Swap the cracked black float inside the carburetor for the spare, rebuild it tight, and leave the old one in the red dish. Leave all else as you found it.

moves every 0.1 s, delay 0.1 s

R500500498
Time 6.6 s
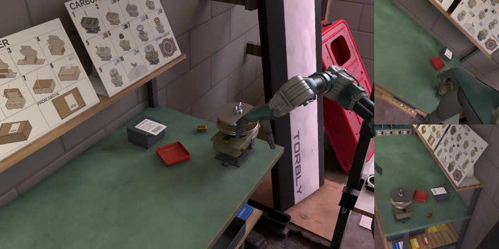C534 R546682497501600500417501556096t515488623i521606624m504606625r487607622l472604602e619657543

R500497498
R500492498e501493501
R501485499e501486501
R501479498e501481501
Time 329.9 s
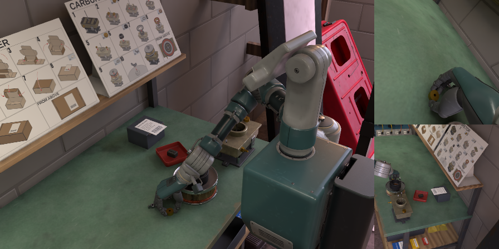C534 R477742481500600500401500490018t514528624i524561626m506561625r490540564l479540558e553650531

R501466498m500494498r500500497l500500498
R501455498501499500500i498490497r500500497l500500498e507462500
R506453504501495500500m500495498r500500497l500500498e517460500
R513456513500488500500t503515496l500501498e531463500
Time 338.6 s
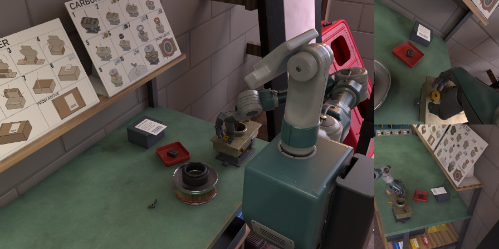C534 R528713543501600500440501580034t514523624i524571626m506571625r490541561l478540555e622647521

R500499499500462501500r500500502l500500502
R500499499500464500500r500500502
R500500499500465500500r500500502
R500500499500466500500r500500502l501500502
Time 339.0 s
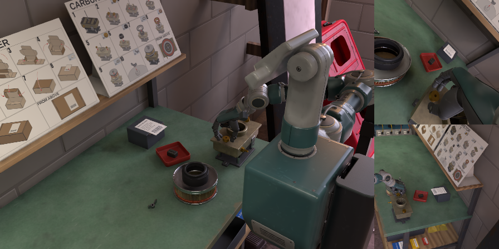C534 R528713543501600500406500535034t514522624i524571626m506571625r490541564l478540558e629647516

R500499499500465500500r500499501
R500499498500462500500r500499501
R500499498501461500500
R499500498501456500500
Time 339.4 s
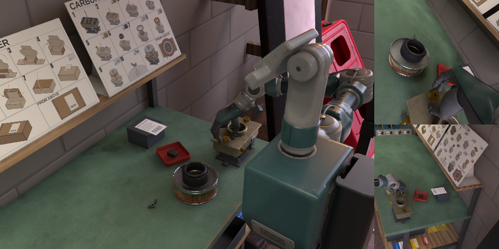C534 R528713543500600500402500481034t514522624i524571626m506571625r490540566l479539559e625647518

R500500498500449499500
R500499498500445499500
R500499498501444499500
R500500497501444499500
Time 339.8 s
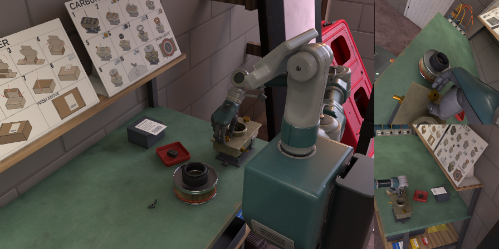C534 R528713543499600500442500419034t514522624i524571626m506571625r490540566l479540560e611648526

R501499497501444499500
R501499498501443499500
R501500499501444498500
R501500499501460498500
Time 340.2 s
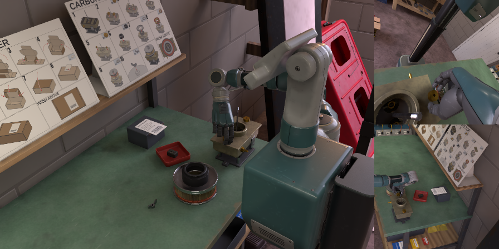C534 R528712543498600500522500402034t514522624i524571626m506571625r490540566l479540560e593650532

R501499499501483498500
hold
R501500499
hold
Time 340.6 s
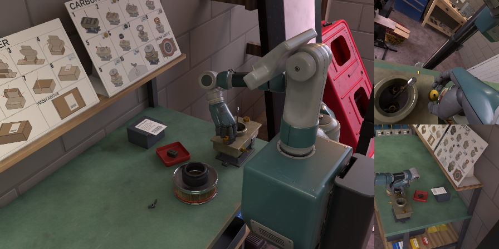C534 R528712543500600500545500411034t514522624i524571626m506571625r490540566l479540560e586650533

hold
Rt501504500i500495500m500496500
Rt501505500i500494500m500495500
Ri500493500m500495500
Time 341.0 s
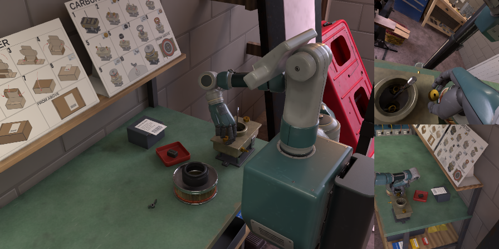C534 R528712543500600500545500411029t515524624i524569626m506569625r490540566l479540560e586650533

R501499498500501500500t500504500i500493500m500495500
Rt500504500i500493500m500495500
R500499499500501500500t500499500i500498499m500495500
R500500499500502500500m500495500
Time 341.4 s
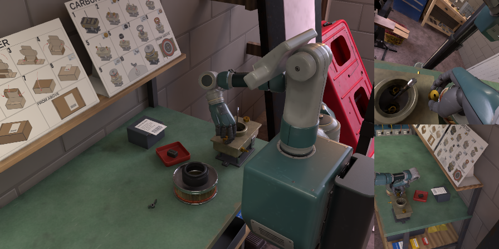C534 R528712543500600500544500410020t515527625i525562626m506563625r490540566l479540560e586650533

R500500499501504500500t500502500i499496499m500499500
R500499499501511501500t501510498i499492498m500497498r500500499l500500499
R499499499500521501500t501517496i498489498m500494497r500500497l500500497
R499499499499536501500t502517495i498488496m500493496
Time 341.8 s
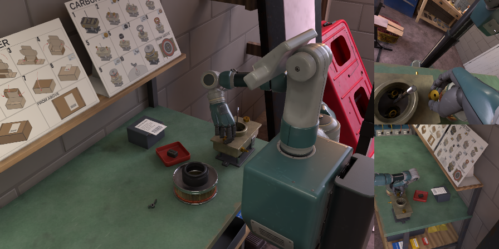C534 R528712543500600501533501406018t514528624i525562626m506561625r490540566l479540559e588651533

R499499498499549501500r500500497l501500497
R500500498500555501500t503516495i497488496m499493497r500500497l501501498e541496490
R500499499500556501500t503519494i497487496m499493497r500500497l501501498
R499499499500556501500t504520494r500500497l500500498
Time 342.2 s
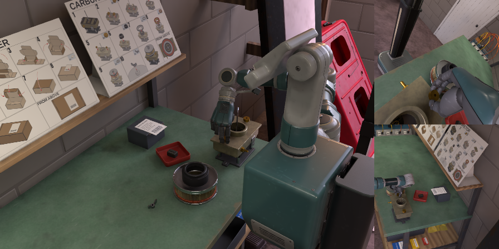C534 R528713543500600501461501408017t514529624i525561626m506560624r490540562l479540555e601650530

R499500499500555501500m500493497r500500497l500500498
R500500498500551501500t503517495i497488496m500495498l500500498
R500499498500548502500t503515496i497489497r500501498l500501498
R500499498499544502500m500496499l500501498
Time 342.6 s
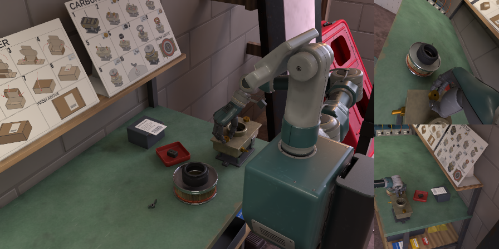C534 R528713543501600501407501463016t514529624i525561626m506560624r490540558l479540553e619648522

R500499498499539501500t504517495i497488496m500495498r500501498
R499500498500536501500t505519494i497487495m500493497r499501499l500501499
R499500498500534501500t505520494
R500500498500534500500r500502499
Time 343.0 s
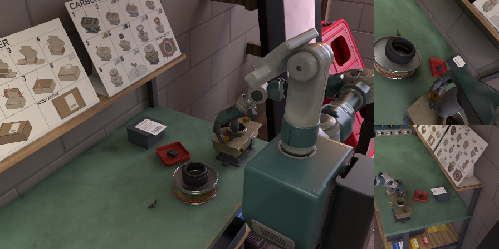C534 R528713543500600500402500521016t513529624i525560626m506560625r490541557l478542551e628646517

R500500498500534500500t506521493
R500500498500535500500
R500500498500539500500
R499500498500543500500
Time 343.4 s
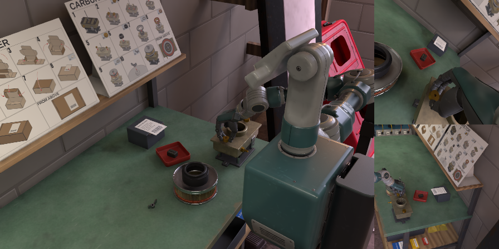C534 R528713543499600500425500567016t514529624i525561626m506560625r490543556l478542551e628646517

R499500498499548500500
R499499498499553500500e459507524
R499499498499555500500t506519494i497486495
R499500499500556499500e446508522
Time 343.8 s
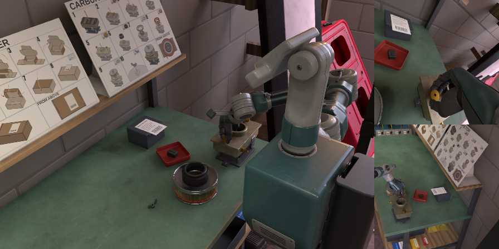C534 R528713544498600500490500599016t514530624i525561626m506560625r490543556l478542551e616649524

R499500498499557499500
R499499498499557499500e451509513
R499500498498556499500e458500510
R499500498498556499500e462486508
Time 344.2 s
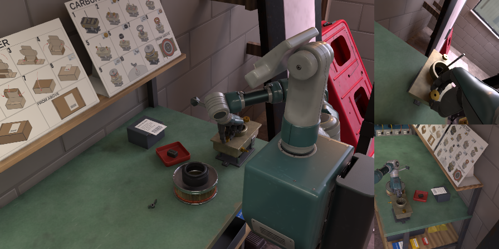C534 R529713544498600501567501574016t514530624i525561626m506560625r490543556l478542551e595653531

R499499498499542499500e474484505
R499499499500519499500i496485494m500494498
hold
hold
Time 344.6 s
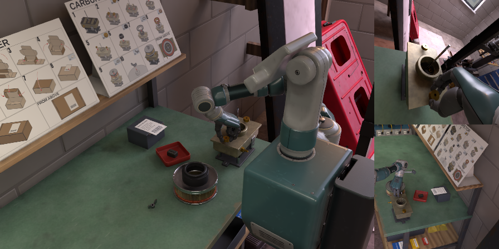C534 R529713544499600501594501535016t515530624i524561626m505560625r490543556l478542551e584649534

R499499499499488499500t503514496i498489496m500496498
R498499499500475499500t501504499i500496499m500499499
R498499499501461499500t499499500i501500500m500501500
R498499499501449499500t499498500i500501500m500501500
